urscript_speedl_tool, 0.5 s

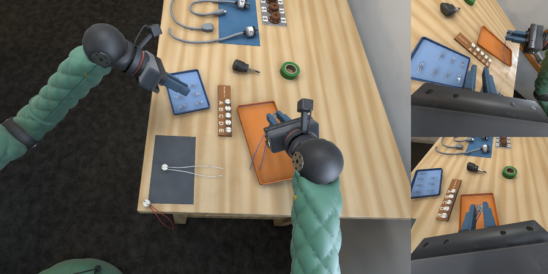R 231 549 322, -9 60 80, 95 -20 26, 16. L -12 535 387, 81 59 -6, 25 -43 -87, 14. Camera 643, 8 90 42, 100 -9 0

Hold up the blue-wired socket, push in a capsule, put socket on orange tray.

speedl(in_tool([-0.044, 0.003, 0.121, 0.21, 0.01, 0.26]), a=5) # right
rq_move(254) # right
speedl(in_tool([-0.032, -0.098, -0.022, 0.14, 0.14, 0.66]), a=5) # left
rq_move(222) # left
